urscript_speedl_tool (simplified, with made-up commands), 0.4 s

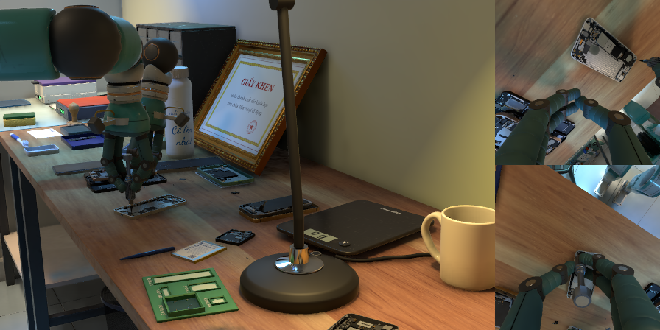R -214 324 1165, 0 100 0, -85 0 52, 4, tips 0 -11 144, 12 11 146, -12 11 146. L -223 342 1311, -20 95 -24, -34 -29 -89, 0, tips 0 5 145, 12 -3 147, -12 -5 146. Base. Camera 391, -1 25 97, 100 2 0

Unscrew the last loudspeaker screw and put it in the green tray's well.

right: speedl(in_tool([0.000, 0.000, 0.004, 0.00, 0.00, 0.00]), a=5)
right: rq_move(255)
right: set_thumb([0.000, 0.000, 0.000])
right: set_index([0.000, 0.000, 0.000])
right: set_middle([0.000, 0.000, 0.000])
left: speedl(in_tool([0.000, 0.000, 0.000, 0.00, 0.00, 0.00]), a=5)
left: rq_move(255)
left: set_thumb([0.000, 0.000, 0.000])
left: set_index([0.000, 0.000, 0.000])
left: set_middle([0.000, 0.000, 0.000])
set_base([0.000, 0.000, 0.000])
